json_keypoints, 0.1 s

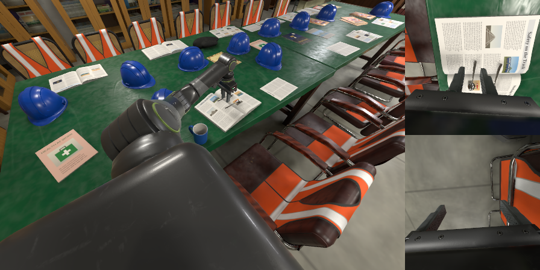R 505 -391 102, 0 0 -100, 0 100 0, 110. L 562 510 142, 13 -1 -99, -2 100 -1, 30. Camera 97 61 666, 33 48 -81, 83 -56 0
{"right": {"points": [505.4, -390.5, 221.8, 505.1, -455.8, 101.9, 505.0, -325.8, 101.6]}, "left": {"points": [546.8, 511.2, 260.9, 561.8, 535.7, 141.6, 563.0, 485.2, 142.1]}}

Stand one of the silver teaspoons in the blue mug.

{"right": {"points": [505.1, -390.5, 221.8, 505.0, -455.6, 101.9, 504.9, -325.6, 101.7]}, "left": {"points": [559.4, 514.4, 224.2, 577.5, 540.3, 105.7, 579.1, 489.9, 105.6]}}
